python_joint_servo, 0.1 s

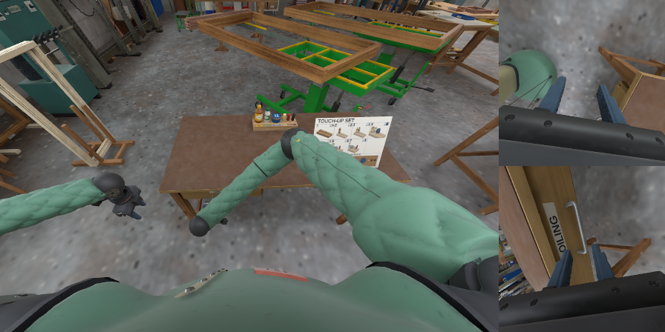R joints 68 -2 -129 102 -157 95 41, 522 163 809, 71 -13 -69, -70 -1 -71, 32. L joints 11 83 -45 130 61 -70 139, 452 459 952, 0 0 -100, 100 0 0, 51. Torso joints 889. Base. Head -3 52. Camera 137 4 1641, 62 -3 -79, -5 -100 1
right.servo_j([1.186, -0.030, -2.248, 1.786, -2.741, 1.660, 0.718])
right.gripper.move(0.032)
left.servo_j([0.194, 1.455, -0.784, 2.269, 1.067, -1.214, 2.423])
left.gripper.move(0.051)
torso.move(0.889)
base.move(0.000, 0.000, 0.000)
head.move(-0.049, 0.899)

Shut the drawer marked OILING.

right.servo_j([1.196, -0.066, -2.223, 1.845, -2.702, 1.743, 0.736])
